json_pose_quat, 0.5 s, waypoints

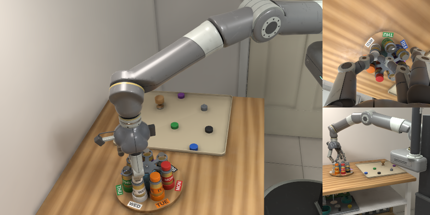R 767 299 125, 4 3 -100, 22 -97 -2, 8, tips 0 -18 175, 30 100 175, 0 13 177, -30 95 176. Camera 649 1055 864, 3 -82 -57, -100 2 -8
{"arm": {"position": [0.767, 0.299, 0.125], "rotation": [0.012, -0.993, -0.112, -0.020], "gripper": 0.008, "thumb": [0.000, -0.018, 0.175], "index": [0.030, 0.100, 0.175], "middle": [0.000, 0.013, 0.177], "ring": [-0.030, 0.095, 0.176]}}

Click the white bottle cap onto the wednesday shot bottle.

{"arm": {"position": [0.767, 0.299, 0.133], "rotation": [0.009, -0.994, -0.112, -0.017], "gripper": 0.040, "thumb": [0.000, -0.034, 0.176], "index": [0.030, 0.123, 0.158], "middle": [0.000, 0.032, 0.178], "ring": [-0.030, 0.119, 0.162]}}
